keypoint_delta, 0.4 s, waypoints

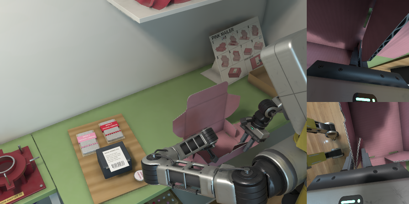R 377 1014 943, -35 93 -13, -51 -7 86, 22. L 138 1032 934, -27 86 43, -85 0 -53, 3. Base. Camera 1060, -1 63 78, 100 2 0

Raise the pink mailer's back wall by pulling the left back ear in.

R504465501506502482489499528 L499505501506502499498502494 B500500500
